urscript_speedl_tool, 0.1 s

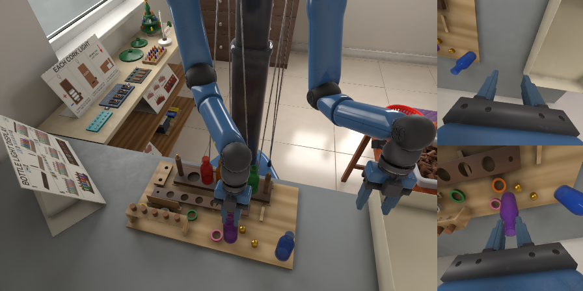R 16 719 364, -7 97 -25, 97 0 -26, 25. L 378 613 342, -5 98 -20, 97 0 -26, 50. Base. Camera 855, -2 74 67, 100 3 0

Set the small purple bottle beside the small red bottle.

speedl(in_tool([-0.010, -0.005, -0.038, 0.00, 0.00, 0.00]), a=5) # right
rq_move(255) # right
speedl(in_tool([0.000, 0.000, 0.000, 0.00, 0.00, 0.00]), a=5) # left
rq_move(119) # left
set_base([0.000, 0.000, 0.00])
